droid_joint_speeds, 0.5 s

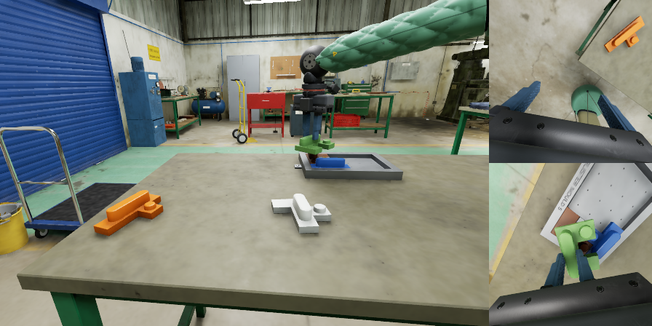R joints 111 34 -119 78 -70 78 100, 937 -246 102, 0 0 -100, -89 -46 0, 22. L joints 111 74 -91 119 104 -103 47, 611 427 238, 0 0 -100, 0 -100 0, 110. Torso joints 529. Camera 282 138 262, 92 -24 -32, -26 -97 -3

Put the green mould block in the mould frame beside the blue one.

[0.08, 0.19, -0.15, -0.02, 0.04, -0.01, 1.06, 1.00, 0.00, 0.00, 0.00, 0.00, 0.00, 0.00, 0.00, 0.00, 0.000]
